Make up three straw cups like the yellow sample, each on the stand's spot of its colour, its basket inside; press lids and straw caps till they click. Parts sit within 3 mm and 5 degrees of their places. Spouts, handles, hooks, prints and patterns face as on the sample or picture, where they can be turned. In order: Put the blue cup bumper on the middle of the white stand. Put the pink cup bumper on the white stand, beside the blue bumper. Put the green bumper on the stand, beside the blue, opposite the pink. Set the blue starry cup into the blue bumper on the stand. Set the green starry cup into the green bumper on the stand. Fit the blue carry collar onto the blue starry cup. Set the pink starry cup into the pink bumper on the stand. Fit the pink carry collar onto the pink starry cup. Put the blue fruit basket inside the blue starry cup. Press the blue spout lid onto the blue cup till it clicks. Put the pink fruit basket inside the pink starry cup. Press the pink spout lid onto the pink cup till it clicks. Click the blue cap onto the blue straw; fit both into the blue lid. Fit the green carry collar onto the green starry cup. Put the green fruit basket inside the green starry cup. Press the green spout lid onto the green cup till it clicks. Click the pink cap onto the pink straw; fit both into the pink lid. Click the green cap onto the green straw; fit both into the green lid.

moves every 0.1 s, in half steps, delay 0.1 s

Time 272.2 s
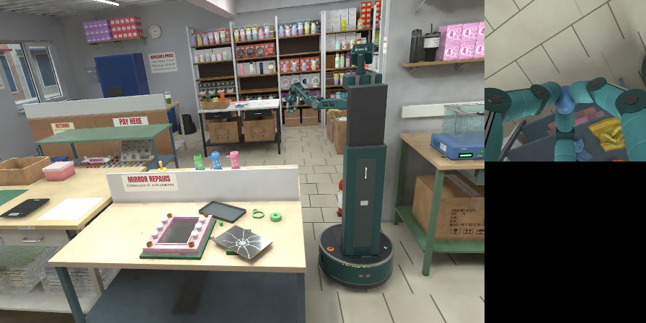C520 R591635896492598516533518407010t500487651i511506651m488507651e634610820

Rt499528481i459483461m542478455
Rt499528481i459483461m542478455
Rt499528482i459483461m542478455
Rt499527482i459483461m542478455
Rt499527482i459483461m542478455
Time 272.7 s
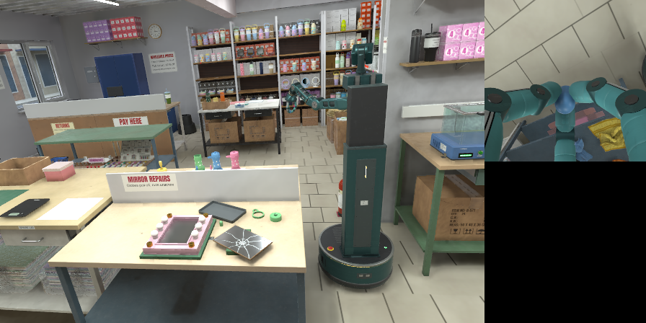C520 R591634895492598516533518407010t500487651i511506651m488507651e634610820

Rt499528482i459483461m542478455
Rt499528482i459483461m542478455
Rt499527482i459483462m542478456
Rt499527482i459483462m542478456
Rt499527482i459483461m542478455 B501500501
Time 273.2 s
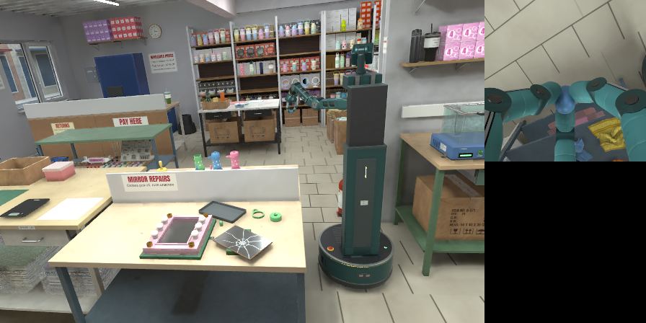C520 R591634895492598516533518407010t500487651i511506651m488507651e634610820

Rt499527482i459483461m542478455 B503500504
Rt499527482i459483461m542478455 B507500508
Rt499527482i459483461m542478455 B512500513
Rt499527482i459483461m542478455 B517500517
Rt499527482i459483461m542478455 B521500522
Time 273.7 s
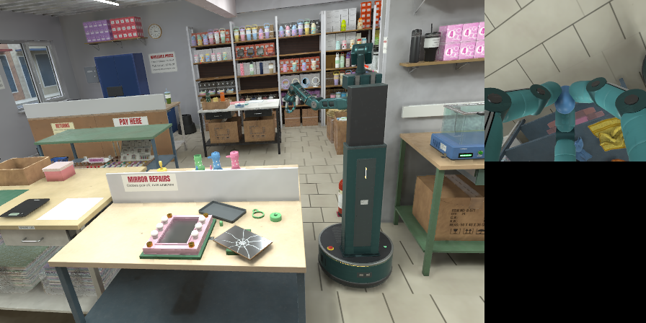C520 R588634896492598516535518408010t500487651i511506651m488507651e632610822

R499502503t499527482i459483461m542478455 B525501527
Rt499527482i459483461m542478455 B529501532
R497500499t499527482i459483461m542478455 B532501534
Rt499527482i459483461m542478455 B536501537
Rt499527482i459483461m542478455 B541502543
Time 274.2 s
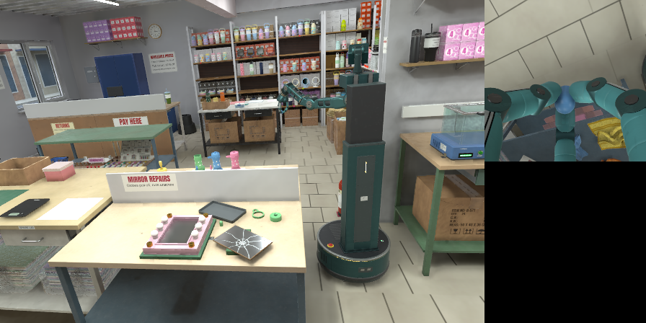C520 R572634899491598515544518412010t500487651i511506651m488507651e623610830

R499502503t499527482i459483461m542478455 B544502548
Rt499527482i459483461m542478455 B547502551
Rt499527482i459483461m542478455 B551503554
R497500499t499527482i459483461m542478455 B554503558
Rt499527482i459483461m542478455 B557503560
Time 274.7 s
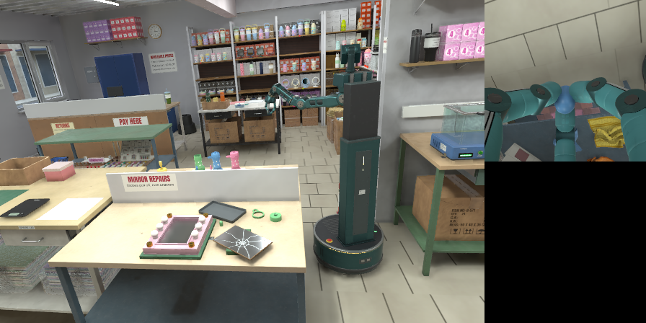C520 R543634901488598513559518421010t500487651i511506651m488507651e607610842

Rt499527482i459484461m542478455 B560503563
Rt499527482i459484461m542478455 B563504567
Rt499527482i459484461m542478455 B566505571
R497502499t499527482i459484462m542478455 B568505572
Rt499527482i459484462m542478455 B570505573
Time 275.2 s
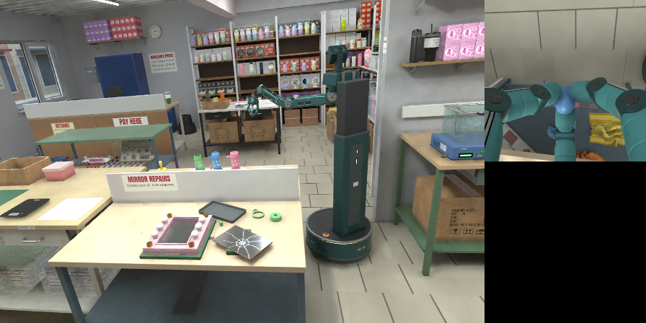C520 R505634896485598510576518438010t500487651i511506651m488507651e581610854

Rt499527482i459484462m542478455 B572505575
Rt499527482i459484462m542478455 B573506578
Rt499527482i459484462m542478455 B574506580
Rt499527482i459484462m542478455 B576506580
R499500496t499527482i459484462m542478455 B577506580
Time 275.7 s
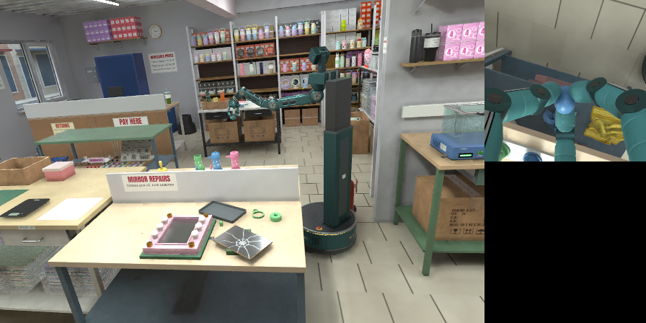C520 R464634878483598505591518462010t500487651i511506651m488507651e548610859

Rt499527482i459484462m542478455 B577506582
Rt498527482i459484462m542478455 B578507582
Rt498527482i459484462m542478455 B579507583
Rt498527482i459484462m542478455 B579507582
Rt498527482i459484462m542478455 B578507581
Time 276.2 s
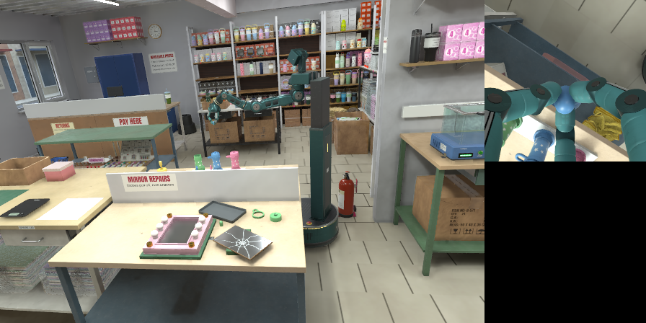C520 R427634847482598500598518491010t500487651i511506651m488507651e513610855

Rt498527482i459484462m542478455 B578507582
Rt498527482i459484462m542478455 B577507581
Rt498527482i459484462m542478455 B576507579
Rt498527482i459484462m542478455 B574506576
Rt498527482i459484462m542478455 B574506574
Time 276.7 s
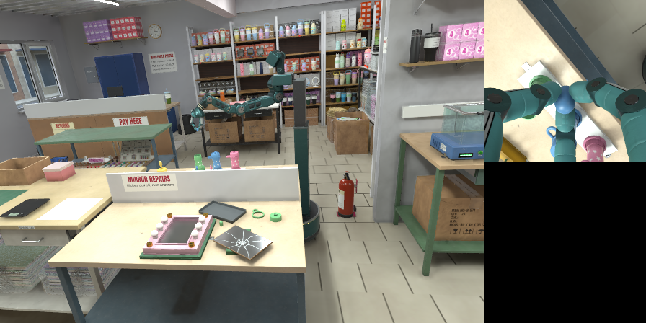C520 R400635806483598495596518521010t500487651i511506651m488507651e480610839

Rt498527482i459484462m542478455 B571505572
Rt498527482i459484462m542478455 B570505571
Rt498527482i459484462m542478455 B568505569
Rt498527482i459484462m542478455 B566505567
Rt498527482i459484462m542478455 B563504563
